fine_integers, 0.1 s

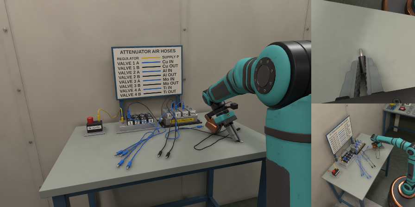R 546 -257 17, -52 -23 -82, -41 91 0, 11. Camera -80 308 380, 93 -27 -24, -29 -96 -4
54630,-25652,1686,5306,-24831,1649,1095

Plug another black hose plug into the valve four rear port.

54620,-25609,2058,5305,-24834,1654,0
